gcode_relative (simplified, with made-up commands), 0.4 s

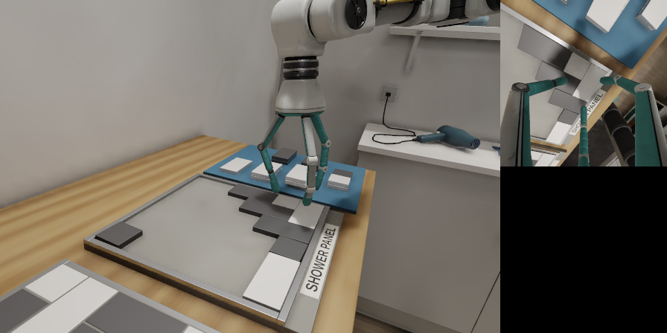R 448 -266 68, -14 2 -99, -99 5 14, 76, tips 0 -45 199, 38 22 199, -38 22 199. Base. Camera 373 253 303, 30 -88 -36, -93 -35 8

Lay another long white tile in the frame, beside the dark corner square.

G91 G1 X10.6 Y-100.6 Z-2.4 A-0.2 B-4.8 C-0.5 S76.5
